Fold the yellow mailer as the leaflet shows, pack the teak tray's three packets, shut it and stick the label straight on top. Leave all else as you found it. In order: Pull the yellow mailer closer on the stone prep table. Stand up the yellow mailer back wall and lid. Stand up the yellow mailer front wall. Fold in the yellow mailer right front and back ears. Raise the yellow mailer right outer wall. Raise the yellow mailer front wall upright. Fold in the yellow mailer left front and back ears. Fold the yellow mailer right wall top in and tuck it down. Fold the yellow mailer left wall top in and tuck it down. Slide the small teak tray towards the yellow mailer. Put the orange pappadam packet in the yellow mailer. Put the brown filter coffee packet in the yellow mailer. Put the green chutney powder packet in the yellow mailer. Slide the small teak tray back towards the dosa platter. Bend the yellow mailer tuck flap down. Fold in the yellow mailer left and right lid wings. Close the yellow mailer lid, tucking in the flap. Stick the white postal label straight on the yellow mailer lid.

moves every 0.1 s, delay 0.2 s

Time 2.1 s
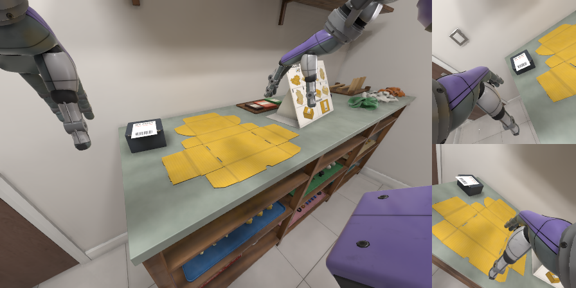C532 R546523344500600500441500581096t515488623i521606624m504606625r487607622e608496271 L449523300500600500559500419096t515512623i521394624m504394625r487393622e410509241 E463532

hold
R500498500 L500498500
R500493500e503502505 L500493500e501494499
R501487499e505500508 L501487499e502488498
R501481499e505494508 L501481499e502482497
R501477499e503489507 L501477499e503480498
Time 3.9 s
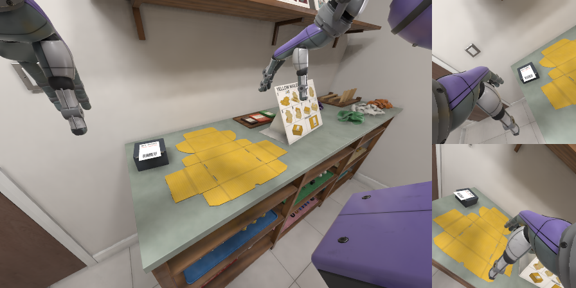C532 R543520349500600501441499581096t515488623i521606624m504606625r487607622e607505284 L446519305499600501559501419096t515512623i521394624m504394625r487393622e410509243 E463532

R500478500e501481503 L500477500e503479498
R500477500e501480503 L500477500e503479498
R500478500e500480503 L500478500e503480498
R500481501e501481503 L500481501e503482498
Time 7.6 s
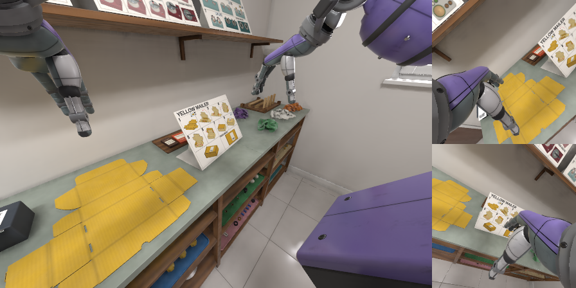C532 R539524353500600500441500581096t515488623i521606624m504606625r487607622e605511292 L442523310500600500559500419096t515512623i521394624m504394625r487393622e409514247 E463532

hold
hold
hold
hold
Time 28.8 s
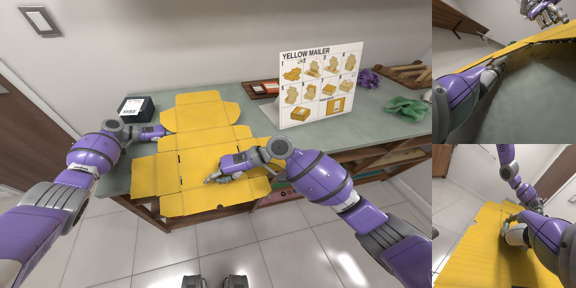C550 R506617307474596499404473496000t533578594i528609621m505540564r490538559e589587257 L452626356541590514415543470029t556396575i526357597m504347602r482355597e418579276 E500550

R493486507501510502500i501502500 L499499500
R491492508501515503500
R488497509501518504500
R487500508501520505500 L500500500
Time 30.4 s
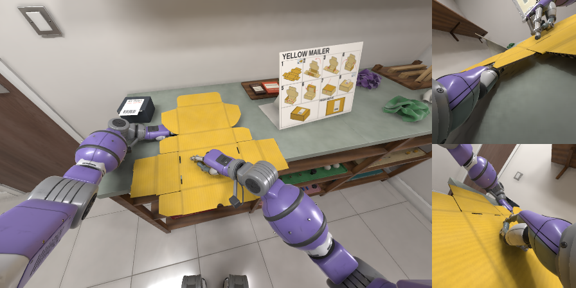C550 R491617318466590528431456558000t533578594i529612621m505540564r490538559e573602238 L453627357541590514415544471029t556396575i526357597m504347602r482355597e419579276 E500550

R500513500i499496501 Li501500500
Rt500497503i499495502
Rt500496505
hold
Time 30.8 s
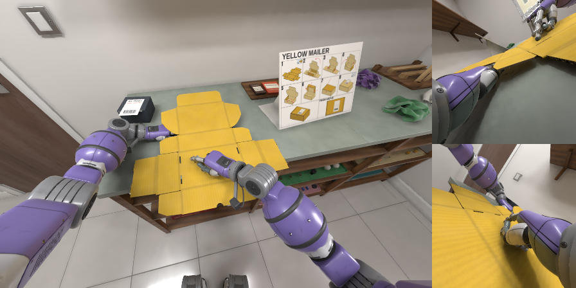C550 R491618318465589529432455558000t532581590i529614619m505540564r490538559e573602237 L453627357541590514415544471029t556396575i526357597m504347602r482355597e419579276 E500550

Rt500495506i500493502
Rt500494507i500492503 L501500500500500500500
Rt500494508 L506501497500500499500
Rt500493508 L512501493501500497500
Rt500492509i499492503 L512495491502501496500
Ri499491503 L508487492502502495500i500499499
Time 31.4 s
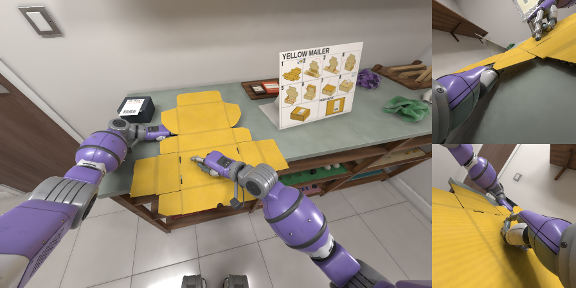C550 R491618318465589529432455558000t532581591i529613620m505540564r490538559e574602237 L455627356542589514416545471029t556396575i527357597m504347602r482355597e419581274 E500550

Rt500492509 L505483492502503495500
R500512500t500492509i499491504 L505484490502504496500e491502491
Rt500492509 L505485486501505499500t501500498
Rt500492508i499490504 L505486484500505501500t504500497
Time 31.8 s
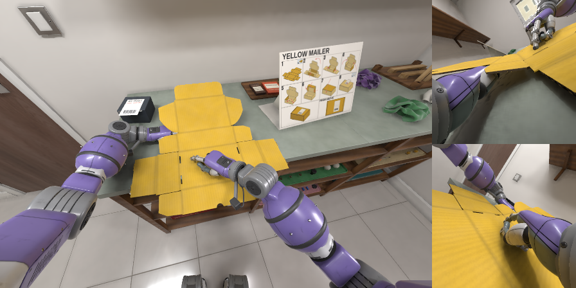C550 R491618318464589529432454557000t533579593i529613620m505540564r490538559e574602237 L458622353549586515418551474030t553396576i527356597m504347602r482355597e417583270 E500550

Ri499488504 L505488482500505502500
Rt500492508 L505491481500505504500t507500497
Rt500491508 L504493480501504506500t508500496
Ri499489504 L502495479503502507500
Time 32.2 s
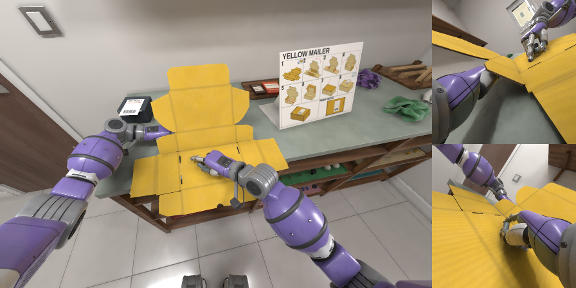C550 R491617318464589529432454557000t533579594i529611621m505540564r490538559e574602237 L459617346548587512416550479029t548395576i527356596m504347602r482355597e412583266 E500550

L499497480507499508500t511501496
Ri499493502 L498498482510496509500t511502497
Ri499492502 L498499488508497506500t513504498
Lt510503498
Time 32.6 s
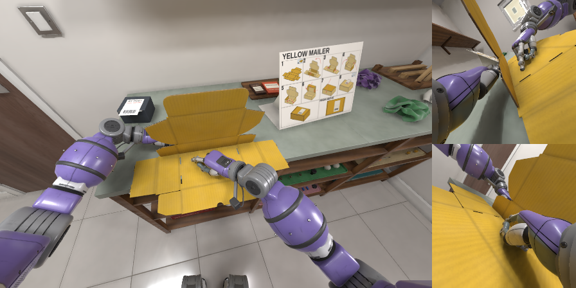C550 R491618318465589529432455558000t533579594i529607623m505540564r490538559e573602238 L460615339539591518411542482027t551394573i527356596m504347602r482355597e406584256 E500550

Rt501490509i499494501 Lt510504499
Ri499495501 Lt509504501
Ri499496501
Lt507504502
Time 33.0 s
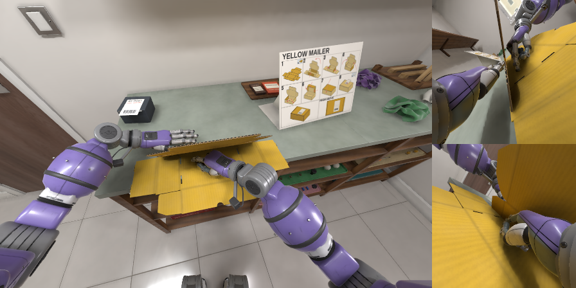C550 R491618318465589528432455558000t533579594i529607622m505540564r490538559e573602238 L459615337535591523410539482028t556395571i527356596m504347602r482355597e404585254 E500550

hold
Ri499497501 Lt505503502
Lt503503502
Rt500489510
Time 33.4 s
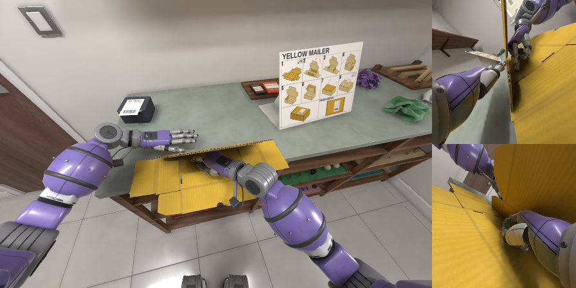C550 R491618318465589528432455558000t533579593i529607622m505540564r490538559e573602238 L459615337535591523410540482030t559397573i527356596m504347602r482355597e404585254 E500550

Ri499498501 Lt502502502
hold
Rt500489511i499499501 L500502502
L500503510496502497500t502502501
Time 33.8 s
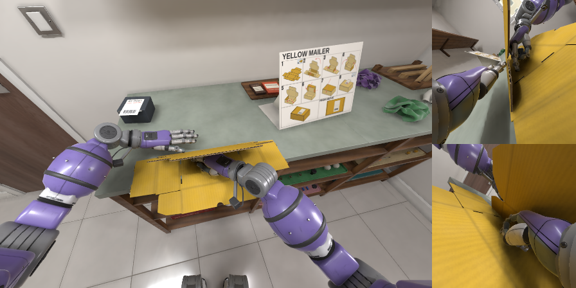C550 R491618318466590528432455558000t533579593i529608622m505540564r490538559e573602238 L459615337535591523410540482030t558397574i527356596m504347602r482355597e404585254 E500550

Ri499499500 L500504519492503492500t503502501
Rt500488511 L499505526492502491500t501501501
L498508526494500492500t502501500
Ri499500500 L496512525498496495500t500501500
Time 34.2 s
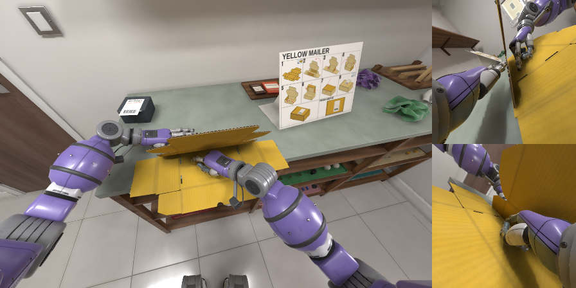C550 R491618318466590528432455558000t532579594i528608622m505540564r490538559e573602238 L459616342542589515413545481031t558398575i527356596m504347602r482355597e410584263 E500550

R501510500 L493515524500494497500t500500499
R502502500t501488511 L490519521501493499500t498499499
R505491500499499497500i501500500 L486520515500494501500t498498499
R509480502498496496500i501501500 L474510504499495503500t497498500
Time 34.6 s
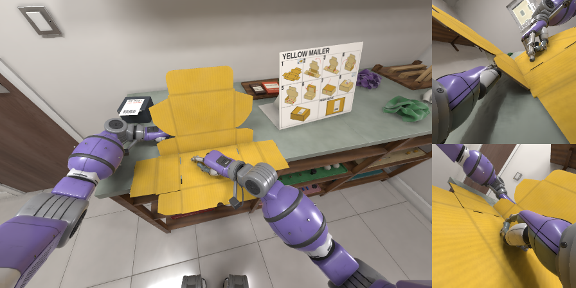C550 R491618318466590528432456558000t532578594i528609622m505540564r490538559e573602238 L458620351548586514417550475031t558398575i527356596m504347602r482355597e416582271 E500550

R513471505498492496500t500492506 L460496493499497506500
R515468509497488494500t500506495e518481538 L450488488498497507500
R516471511495486492500t499509492 L450489487497497506500
R517472513494485492500 L450488487497498506500t501500500
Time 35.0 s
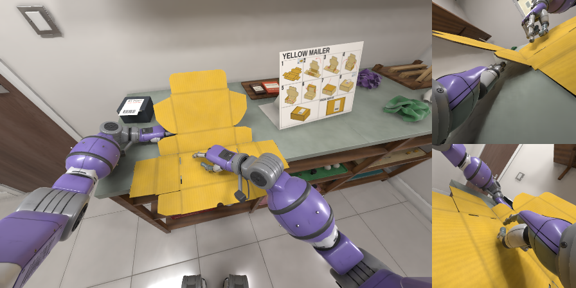C550 R495609319469592523425461554000t533566605i529610622m505540564r490538559e578597248 L445623352543589516416546470029t556396574i527356596m504347602r482355597e410580268 E500550

R515473511495485493500t500506494 L451488486498498506500e474484488
R510482507497490495500 L453487483498497506500
Rt500502498 L456485479497497506500
L467481470498496504500t498499500
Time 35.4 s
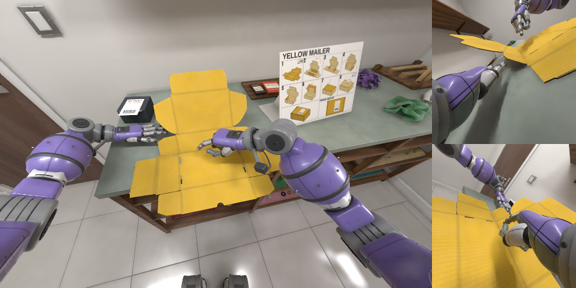C550 R502598323475596512412473540000t533577596i529610622m505540564r490538559e583588263 L424618346534593515414537465030t557397574i527356596m504347602r482355597e400574262 E500550

L479477461499496502500
L488476454499496500500
L493475453499496500500t501500500
L494475453500495499500
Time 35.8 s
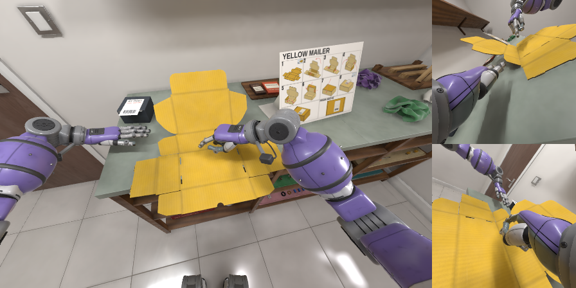C550 R502597323476597511412474539000t533578594i529610622m505540564r490538559e583587263 L412610333529595515414532459029t556396574i527356596m504347602r482355597e388570245 E500550

L495476456500496499500
L497485472t499500500e489483468
L499495489e495491489
Le499498499
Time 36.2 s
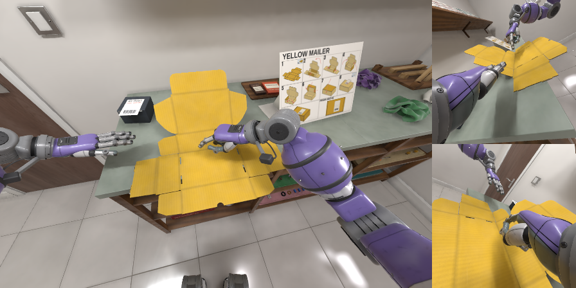C550 R502598323476597511412474539000t533578594i529610622m505540564r490538559e583588263 L410600315528595517417532454030t557397574i527356596m504347602r482355597e380562226 E500550

hold
Lt498499500
L500500500t501500500
B497498503
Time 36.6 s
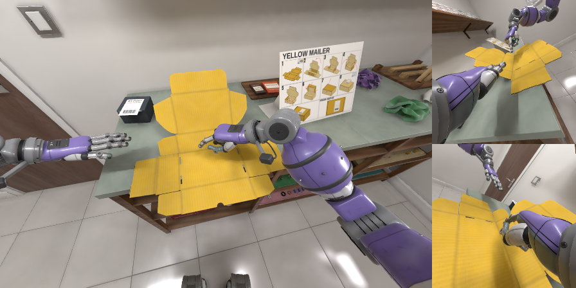C550 R502597323476597511412474539000t533578594i529610622m505540564r490538559e583587263 L410599314528595516417533454030t556396574i527356596m504347602r482355597e380561226 E500550

Lt501500500 B490492511
Lt499500500 B480483523
Lt501500500 B471474535
Lt499500500 B465469542
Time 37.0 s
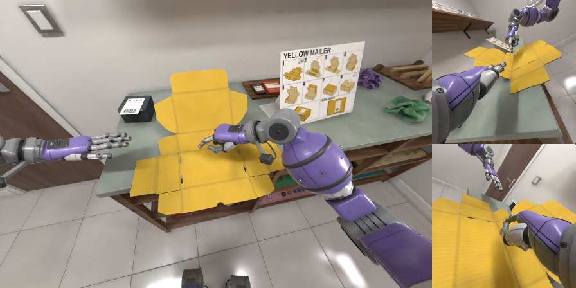C550 R502598323476597510412474539000t533578594i529610622m505540564r490538559e584587262 L410600314529595516417533454030t557396574i527356596m504347602r482355597e382561222 E500550

B464468543
B466469540
B471474534
B480482524
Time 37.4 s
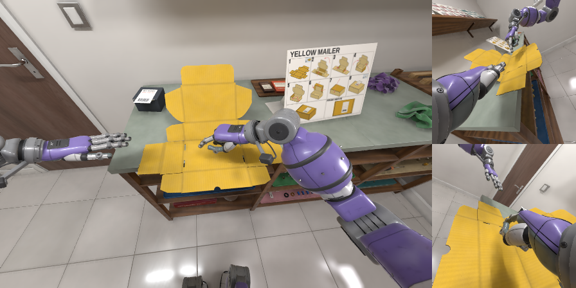C550 R502597323476597511412474539000t533578594i529610622m505540564r490538559e584587263 L410599314529594516417533454030t556396574i527356596m504347602r482355597e382561223 E500550

B491492512
hold
hold
hold
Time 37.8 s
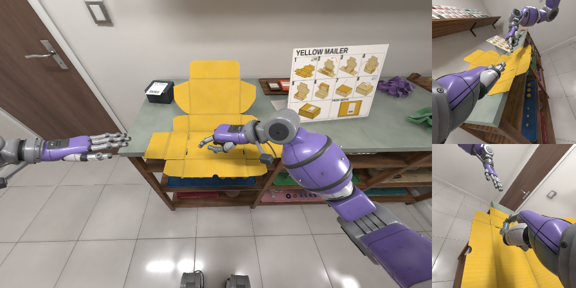C550 R502597323476596511412474539000t533578594i529610622m505540564r490538559e582588264 L410599314528594516417533454030t556396574i527356596m504347602r482355597e380561227 E500550

hold
hold
hold
hold
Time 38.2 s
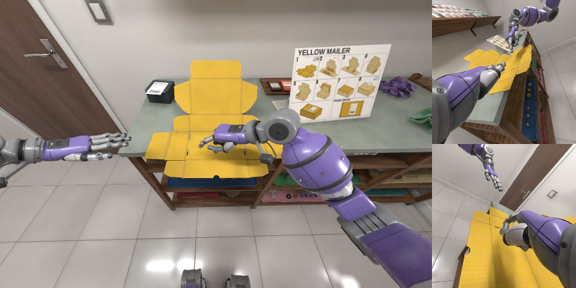C550 R502597323476597511412474539000t533578594i529610622m505540564r490538559e583587263 L410599314528595516417533454030t556396574i527356596m504347602r482355597e380561226 E500550

Lt500500501i500502502m500501501
Lt500504506i501508508m500517514r500507507
Lt496511513i502517516m500573523r503546524
Lt489518516i502522518m501607488r506594506
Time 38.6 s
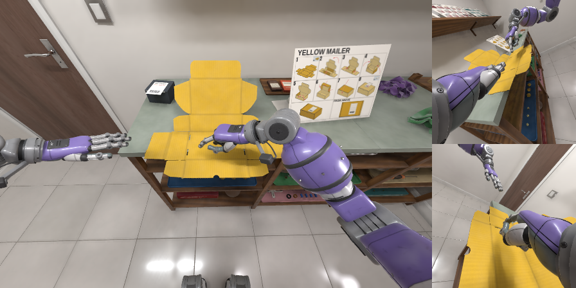C550 R502597323476597511412474539000t533578594i529610622m505540564r490538559e583587263 L410599314528595516417533454029t556397575i527357598m504348603r482355598e380561226 E500550

Lt480518513i501524516m501587449r507596458
Lt483514507m501540444r505557439
Lt489508503i500510505
Lt496503500r500499486
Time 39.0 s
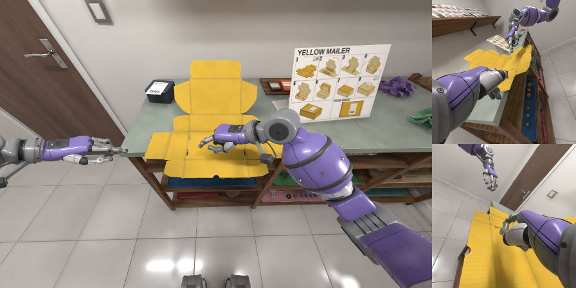C550 R502597323476597511412474539000t533578594i529610622m505540564r490538559e583587263 L410599314528595516417533454000t540415593i529384619m505459583r490461587e380561226 E500550

Lt499503501m500499495r500499496
Rt501501500i500502499 Li500501500
Rt509504499i500510495m500496512r500498505 Lt500502501
Rt518512495i499518490m499516548r499502533
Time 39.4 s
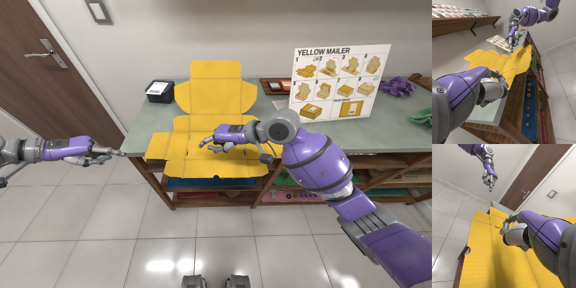C550 R502597323476597511412474539000t533578594i529610622m505540564r490538559e583587263 L410599314528595516417533454000t533421594i529390622m505460566r490463559e380561226 E500550

Rt520518488i498527481m499570560r496542560
Rt516520481m499609528r493599539
Rt507515483m500591493r493603503
Rt501508490i500505494
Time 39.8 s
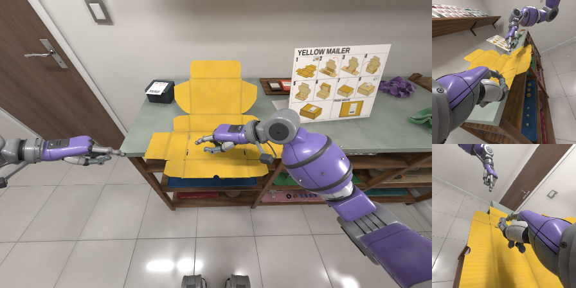C550 R502597323476597511412474539000t554592588i527634607m504579626r488556611e583587263 L410599314528595516417533454000t533422595i529390621m505460564r490462559e380561226 E500550

Rt497504497i500504495m500513489
Rm500508492r500505494
R508503495500500501500t498500501 L510501504500501500500
R525508484501499503500t499500500 L530503512499503501500
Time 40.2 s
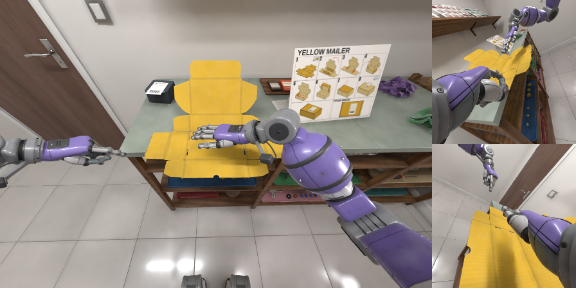C550 R502597323476597511412474539027t557603574i527642598m504649607r482643599e583587263 L410599314528595516417533454000t533422595i529390621m505460564r490462559e380561226 E500550

R541514475502498505500 L547504519499505502500
R548516471502497506500 L555504522499506503500
R547516471502497506500 L556504523500506503500
R544515472502498505500 L554505523500506502500
